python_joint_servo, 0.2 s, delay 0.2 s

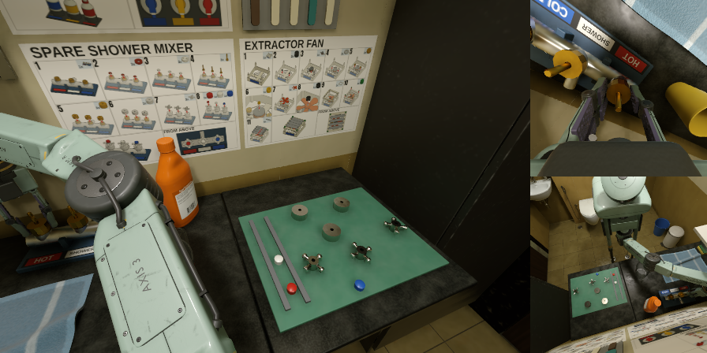R joints -15 111 -102 46 -66 96 25, 746 417 89, 0 0 -100, -59 81 0, 36. Torso joints 601. Base. Head -13 34. Camera 242 -21 489, 80 -19 -56, -23 -97 0
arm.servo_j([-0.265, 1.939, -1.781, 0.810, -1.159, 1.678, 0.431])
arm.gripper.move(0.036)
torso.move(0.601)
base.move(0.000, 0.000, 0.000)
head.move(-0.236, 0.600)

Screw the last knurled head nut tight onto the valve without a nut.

arm.servo_j([-0.265, 1.940, -1.782, 0.811, -1.157, 1.678, 0.467])
arm.gripper.move(0.025)
head.move(-0.233, 0.600)
